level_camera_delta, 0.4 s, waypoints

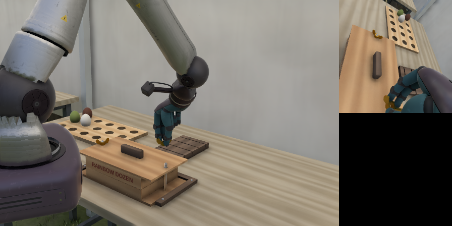R -2 357 909, 1 100 -1, -42 1 91, 7, tips 16 35 124, 24 59 125, 6 56 126, -10 42 56, -22 42 51. Base. Camera 515, 1 29 96, 100 -3 0

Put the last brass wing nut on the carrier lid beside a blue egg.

R501501501500500500493t500510497i499495498m500495498r500501500l501499501 B502500500
